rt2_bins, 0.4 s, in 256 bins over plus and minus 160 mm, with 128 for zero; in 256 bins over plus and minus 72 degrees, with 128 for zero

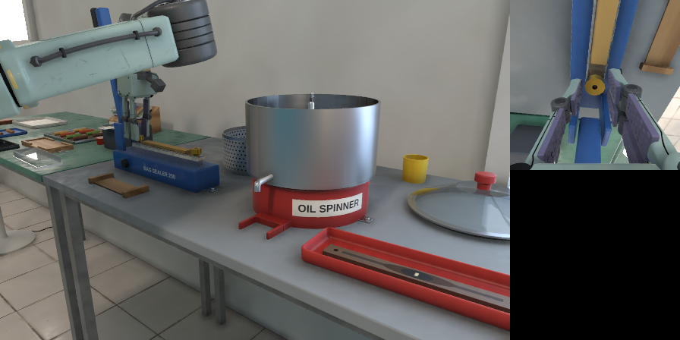R 698 267 864, -2 11 -99, -99 -13 0, 31. Base. Camera 146 -601 1048, 73 63 -29, 65 -76 -2

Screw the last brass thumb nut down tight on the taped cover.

0 129 129 128 128 128 196 254 128 128 128
